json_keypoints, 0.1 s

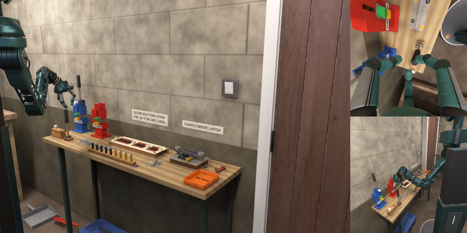R 77 497 237, 13 21 -97, -79 -57 -23, 35, tips 0 -26 152, 23 13 152, -22 13 152. Base. Camera 907 -1239 577, -8 97 -23, 100 8 -1
{"arm": {"points": [61.3, 471.8, 353.6, 98.7, 512.3, 243.5, 54.9, 480.9, 231.0], "thumb": [0.0, -25.8, 152.1], "index": [22.9, 13.2, 152.3], "middle": [-22.3, 12.9, 152.2]}, "base": [0.0, 0.0, 0.000]}

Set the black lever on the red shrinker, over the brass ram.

{"arm": {"points": [47.2, 464.5, 349.8, 85.9, 506.6, 240.7, 42.2, 475.2, 227.2], "thumb": [0.0, -25.6, 152.1], "index": [22.9, 13.4, 152.2], "middle": [-22.1, 12.8, 152.1]}, "base": [0.2, 0.0, 0.000]}
